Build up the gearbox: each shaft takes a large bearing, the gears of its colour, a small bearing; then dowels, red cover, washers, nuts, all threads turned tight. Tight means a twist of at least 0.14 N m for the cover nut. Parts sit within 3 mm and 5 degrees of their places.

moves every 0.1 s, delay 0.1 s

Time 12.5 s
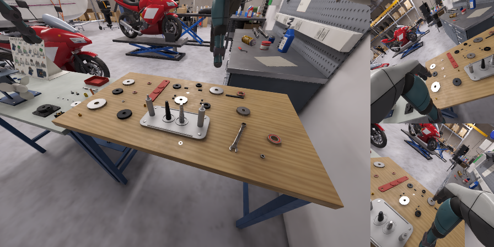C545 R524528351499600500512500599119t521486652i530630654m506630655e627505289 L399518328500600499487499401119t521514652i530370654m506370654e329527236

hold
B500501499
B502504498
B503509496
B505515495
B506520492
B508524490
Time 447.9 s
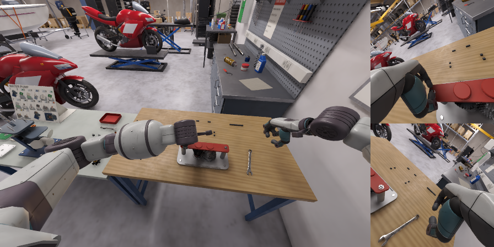C545 R607624345500600500486500599008t524538633i526578635m509554593e671555222 L498641352500600500531500405003t524459634i527426635m509445593e393604313

Li501505500
Li501505500
Lt500499500i500501500
Lt501496498i500502498m500500499
L500500499500510500500t501495498m500500497
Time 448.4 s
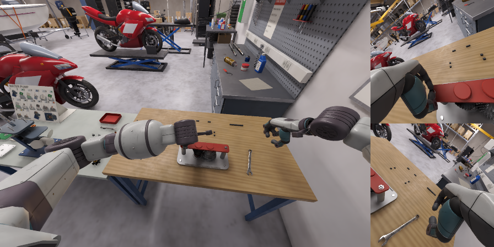C545 R607624345500600500486500599008t524538633i526578635m509554593e672555222 L498641352499600500531500405001t524460634i528431636m509445593e393604313

L500500500500530500500t501495498i501503498m500501496e467477492
L500500501500548500500i501505498m500500496
L500500501499556500500t501495498m500500496
L500500501499556499500t501494498i501505498m500500496e453463483
L500500501499552499500t501493498i501506498m500500496
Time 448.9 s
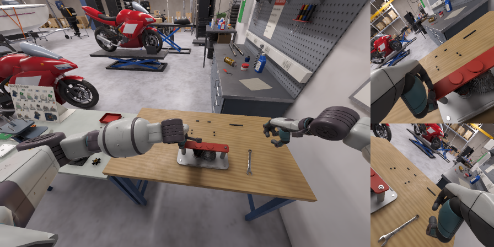C545 R607624346500600500486500599008t524538633i526578635m509554593e672555223 L499642352498600500477499403000t524458633i527430635m509445587e379594309

L500500500500549498500
L500500500499544498500t501493497i501507497m500499497
L500500500499540498500e491475502
L500500500499538499500t501492496i501508496m500500497
L500500500499538499500e504477512
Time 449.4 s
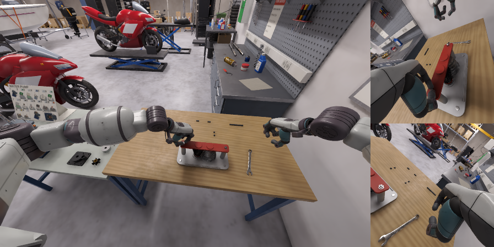C545 R607624345500600500486500599008t524538633i526578635m509554593e671555222 L499641352498600500413499450000t524458634i527430636m509445582e368579307

L500500500499538500500
L500500501499539500500t501491496i502509496m500499498
L500500500499541500500
L500500500499543500500
L500500500500547500500
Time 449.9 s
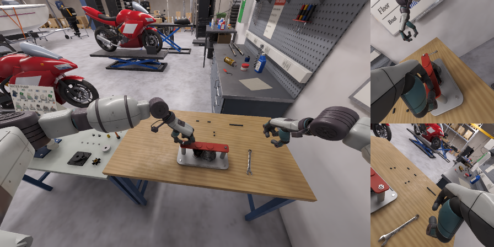C545 R607624346500600500486500599008t524538633i526578635m509554593e671555223 L499641352499600500401499515000t524457634i528430636m509444579e373574314

L500501499500553501500
L500501499499556501500
L500501499499557502500
L500500499499546502500e542497524
L500500499500525502500
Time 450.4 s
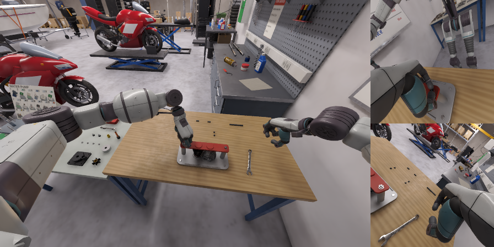C545 R607624346500600500486500599008t524538633i526578635m509554593e671555223 L500641351501600500449500586000t523457634i528430636m509444579e392577326

L500500500500508501500
hold
Lt501494496i500507496
Lt501496498i500504498
Lt501499499i501501499
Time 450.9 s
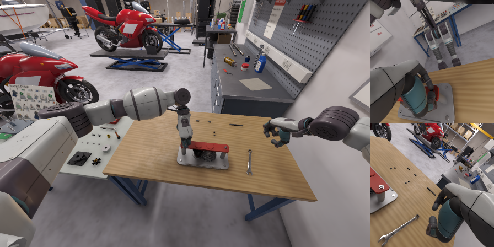C545 R607624346500600500486500599008t524538633i526578635m509554593e672555223 L500641351500600500469500595000t523458634i527430636m509444579e398576329

Lt500500501i501500500
Lt500501500i500499500
Li500498500
Lt500502500
Lt500503500i499495500m500501504
Lt501503499i499494499m500502508
